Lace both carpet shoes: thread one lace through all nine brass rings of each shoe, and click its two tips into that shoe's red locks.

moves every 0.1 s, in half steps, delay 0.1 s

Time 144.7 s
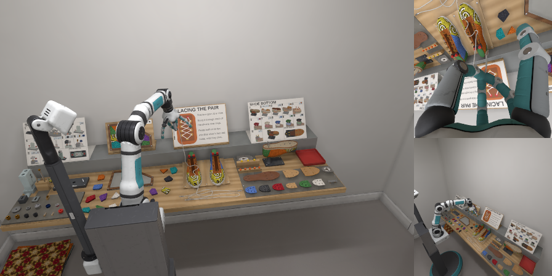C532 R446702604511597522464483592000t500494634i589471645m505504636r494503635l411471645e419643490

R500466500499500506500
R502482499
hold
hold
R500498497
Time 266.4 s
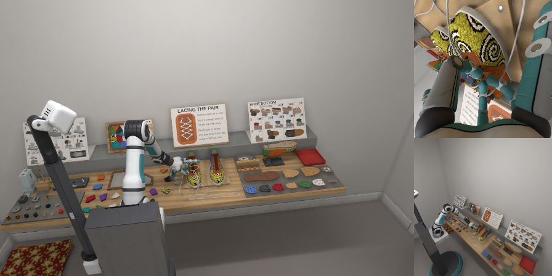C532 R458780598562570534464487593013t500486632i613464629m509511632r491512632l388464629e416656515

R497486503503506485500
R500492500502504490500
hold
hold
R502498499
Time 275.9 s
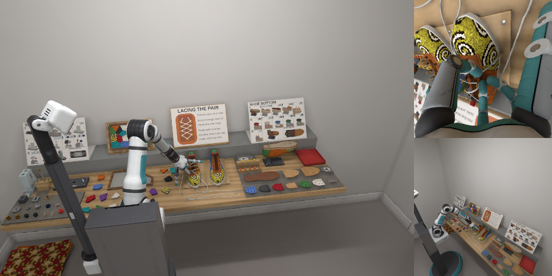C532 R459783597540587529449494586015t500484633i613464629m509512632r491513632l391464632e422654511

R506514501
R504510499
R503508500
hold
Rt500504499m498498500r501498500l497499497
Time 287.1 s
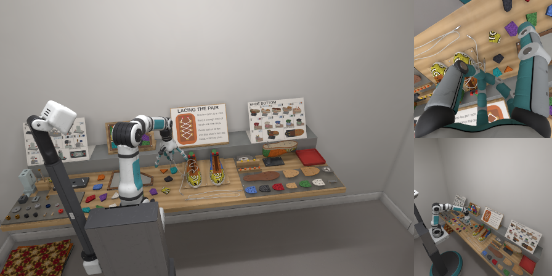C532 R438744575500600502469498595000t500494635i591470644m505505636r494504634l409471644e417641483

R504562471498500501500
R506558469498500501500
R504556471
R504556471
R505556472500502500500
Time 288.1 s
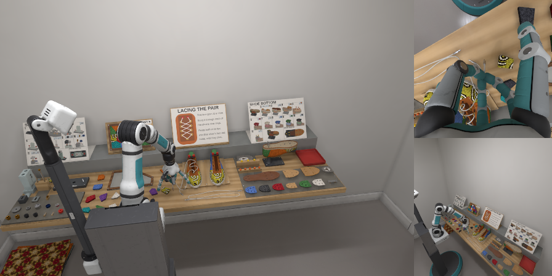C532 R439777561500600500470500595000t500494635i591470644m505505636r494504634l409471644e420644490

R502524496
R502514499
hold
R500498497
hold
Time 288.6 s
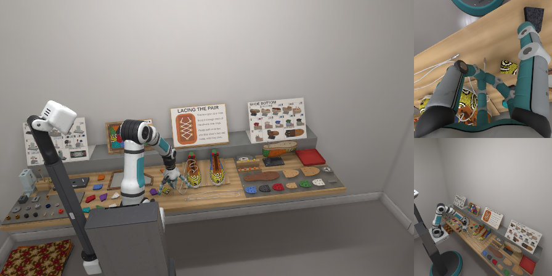C532 R439783560500600500470500595000t500494635i591470644m505505636r494504634l409471644e421645494

hold
R503508500
R506516501
R508520501
R513518503
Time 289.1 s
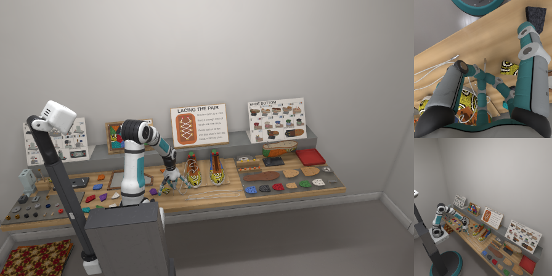C532 R440785560500600500470500595000t500494635i591470644m505505636r494504634l409471644e422646496

R515518503
R518516503
R522514505
R524514506
R526514507
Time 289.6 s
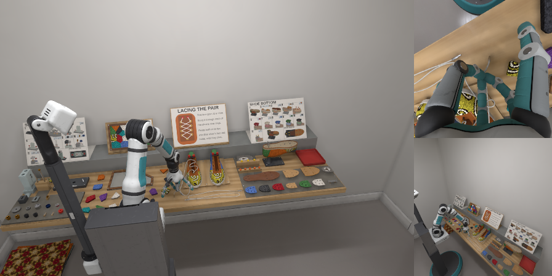C532 R444790561500600500470500595000t500494635i591470644m505505636r494504634l409471644e425648500

R528514505502500499500
R526512507
R522510505t500506495l499500499
R514506501t500502496i506498497m497499496r503500497l494498497
Rt500494497i513496492m502505496r498506498l487496492
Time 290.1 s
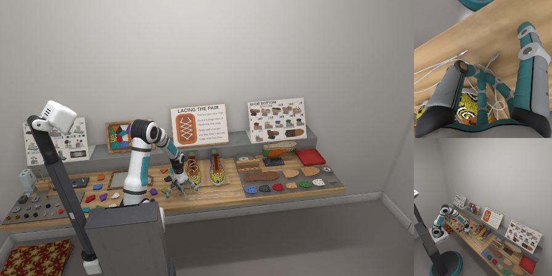C532 R451794564500600500470500595000t500493635i592470644m505505636r494504634l408471644e429651505

Rt500489498i515495490m505510498r495510499l484494489
Rt500489499i512496491m506510499r495510499l485495489
Ri511497491m503506499l489496491
Rt500498500i507498494r499503500
hold
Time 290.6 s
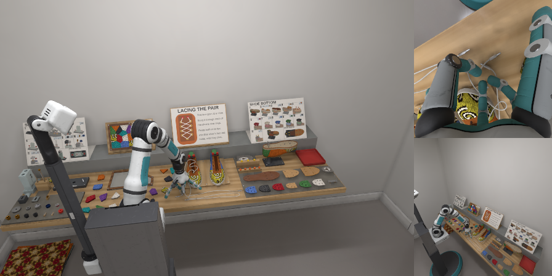C532 R451794564500600500470500595020t500481632i610464631m510514633r489514632l388464630e429651505

R499496498
R497488497
R495480497500504500500
R492480496500510500500
R491484495500518500500
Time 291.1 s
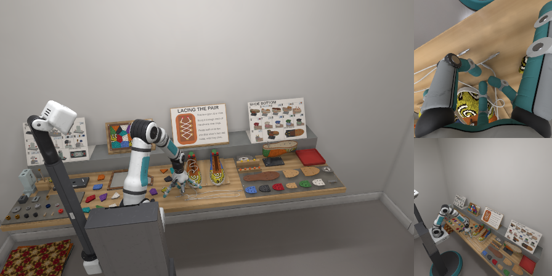C532 R451792564500600500471500596020t500482632i613464629m510515632r489515632l387463629e428650503

R490490490500524500500
R491494489500528500500
R492496491500528500500
R494496492500522500500
R496498495500512500500
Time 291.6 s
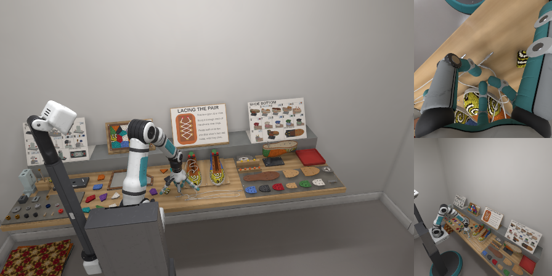C532 R448789562501600500495500600020t500482632i613464629m510515632r489515632l387463629e426648500

hold
hold
R500498497
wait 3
R502494499t500503500m498497500r502497500
R502490499501502502500t500501499i499500500m499499499r501499499l501500500
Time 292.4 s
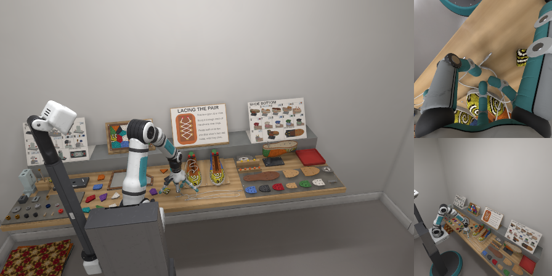C532 R448789561501600500498500600020t500482632i613464629m510515632r490515632l387463629e426648500

R502500499501506502500t500504498i497501503m498497498r502497498l502501502
R500514497500508500500t500502500i501500499m499498500r501498500l500500499
R500520497500508500500t500502500i500499500m499499500r501499500l500501500
R502520499500508500500t500499501i501500499m500500501r500500501l499500499
R502520499500508500500t500501500i501499499m500499500r500499500
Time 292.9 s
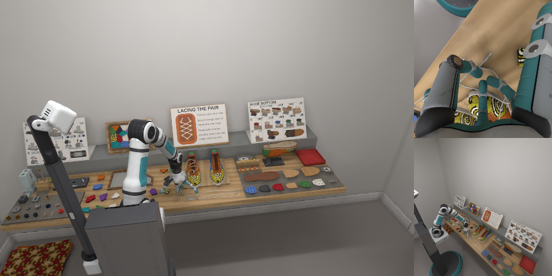C532 R448792561500600500504500600013t500486632i611464631m508512632r492512632l388464630e427649502

R502522499500506500500t500503498i499500500m498497498r502497498l502500502
R500526497500504500500t500500501i502499498m500499500r500499500l500499500
R502532499m500501501r500501501l499500500
R502530499l499500499
R500524497
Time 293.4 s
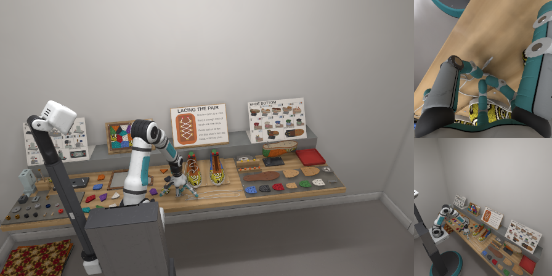C532 R448799561500600500508500600012t500486632i613463629m508511632r492511632l387463629e429653508

R500512497l499500499
hold
hold
Rl497499497
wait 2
R496506498
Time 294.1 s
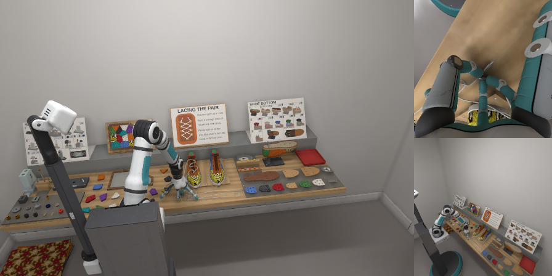C532 R448802561500600500508500600013t500485633i613463629m508512632r492512632l388464630e429654509

R493514498502498499500
R495518497
R497514497
R500510497r499501502
Rt500502500m499499500r499501503l499499499
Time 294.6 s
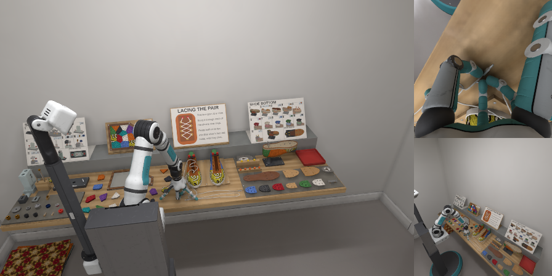C532 R447805562501600501507499600011t500485633i613463629m508512632r493510629l388464630e429655511

Rt500505500m498496500r501499503
Rt500505500m497496500
Rt500505500m497496500
Rt500505500m496496500r501499504
Rt500505500m496495500r501499503
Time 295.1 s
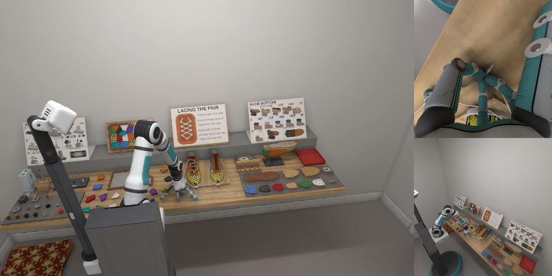C532 R447804562501600501507499600003t500492633i613463629m507508634r494507630l388463630e429655511

R499504493t500500499m498499499
R499498493r502499503
R501490494r503498502
R500480497r504497503
R500472497m498499498r504496501
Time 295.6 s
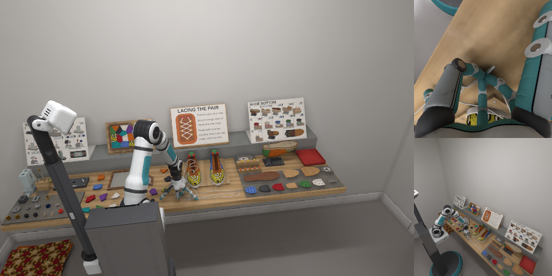C532 R447802561501600501507499600002t500491633i613463629m507508635r495504634l388463629e429654509

R500472497r505496500
R500478497t500502498m497497497r502500498
R500488500t500504497i498501502m495496496r503499497l501501501
R500494500t500506496i494502505m495495495r504498496l505502505
Ri493502506l507502506
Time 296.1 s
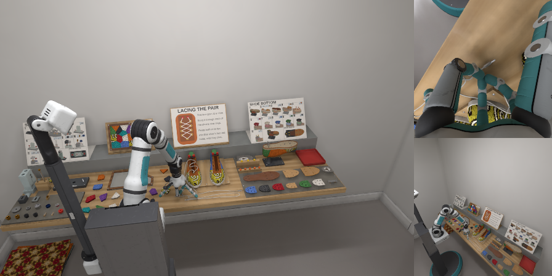C532 R447798561501600500507499600000t500491633i612463630m507508634r496503634l388464630e428652506

R500498497i494502505l506502505
R500500497t500504497i495502504r504498497l505502504
R500508497t500501498i499501501m497498497r502500497l501500500
R500516497501498502500t500497499i505499496m500502498r498505498l495498496
R502520499t500494500i508497493m502504499r496509500l492497493
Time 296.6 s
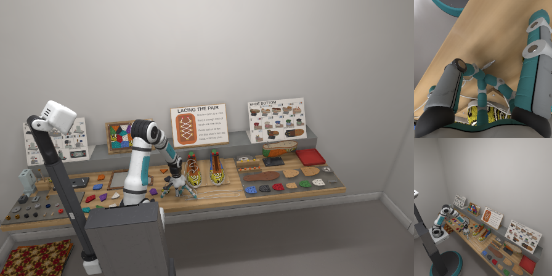C532 R447800561500600501506499600001t500491632i606466635m507508633r495504633l394465635e428652507

R502520499r497508500l493498494
R500520497m501503500
R500516497l497499497
R500510497i501500499
hold
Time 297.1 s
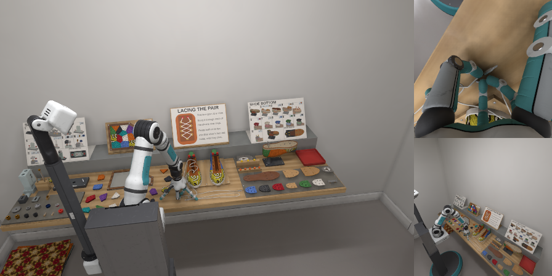C532 R447804561500600501506499600011t500486633i612463630m509512632r493510631l389464631e429655510

R500498497498498501500r498502502
R503492497r497503503
R504488499
R504486499
R502490499r501500500
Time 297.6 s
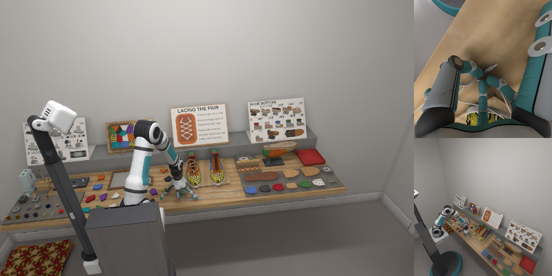C532 R448802561500600500505500600014t500486633i613463629m509512632r491513633l388464630e429654509

hold
R502498499
hold
Rr500499500
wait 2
R497500497500510500500
R495500497500522500500
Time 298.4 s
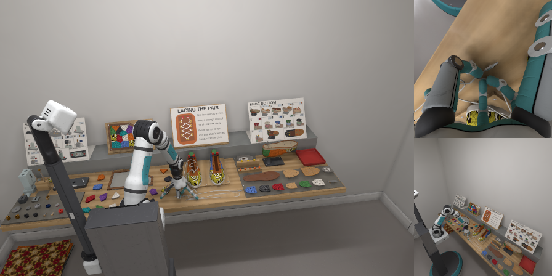C532 R448802561500600500505500600013t500486633i613463629m509512632r492512633l388464630e429654509

R495502497500528500500
R495502497500530500500
R495506497500526500500
R496508495500518500500
R499512496
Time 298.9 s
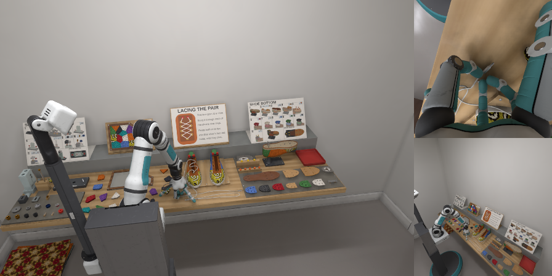C532 R446803561500600500530500595013t500486633i613463629m509512632r492512633l388464630e429654510

R500512497500502500500
hold
R499508498t500502500m499499500r500501502l499500499
Rt500505500m497496500r501498502
R499506496t500505500r501499503
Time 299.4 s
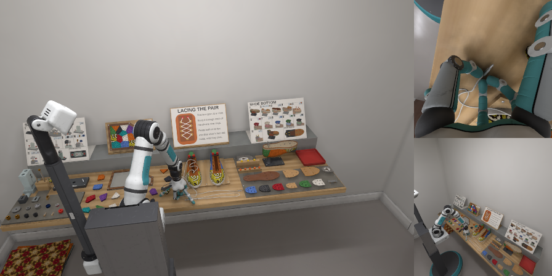C532 R446805561500600501532499595010t500487633i613463629m508511632r493509630l389464631e429655511

Rt500505500m497496500r501499503
Rt500505500m497496500r502499503
Rt500505500m496495500r502499502
Rt500500499m499500499r503499503
Rr504497503
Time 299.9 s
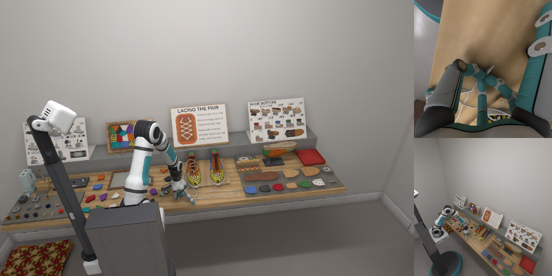C532 R446805561500600501532499595001t500492634i613463629m506508634r494505632l390464632e429655511

Rr505497502
Rr505497502
Rm498499498r502502500
Rt500505496i498501502m497497497r502501498l499500499
Rt500506495i494502505m496496496r503500497l502501502
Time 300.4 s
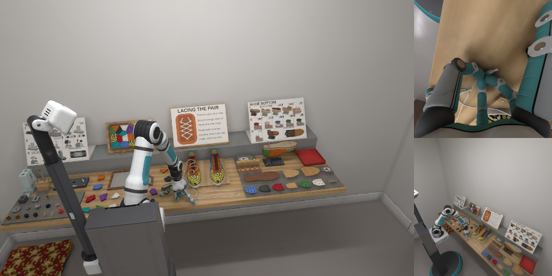C532 R447805561500600500532500595001t500490634i613463629m507509633r496502632l390464632e429655511

R497496497500500500500r503499499l506502505
R497484497t500505497i494502505l507502505
R499476498i494502505l506502505
R502474499i494502505l506502504
R502474499i494502504l506502504
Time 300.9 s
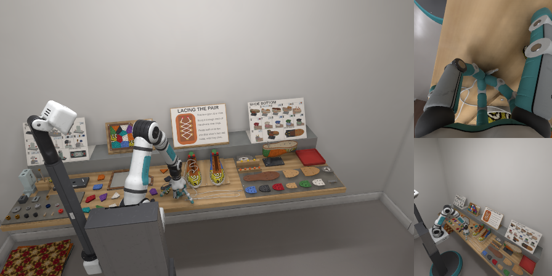C532 R446802561500600500532500595000t500492633i605466635m506508633r496502632l397467637e428654509

R502476499i494502504l504501503
R500486497i493502504l504501503
Ri493502504l503501502
Ri493502504l499499499
Ri494502503l497499498
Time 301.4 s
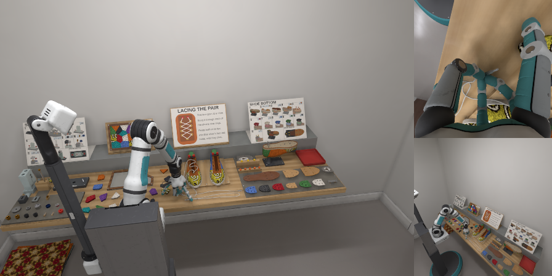C532 R446798561500600500532500595000t500492633i594469642m506508633r496502632l404469643e427651506

R502496499
R503488500500506500500i497501501
R503478503501512502500
R505474509500524503500
R507472515499540506500
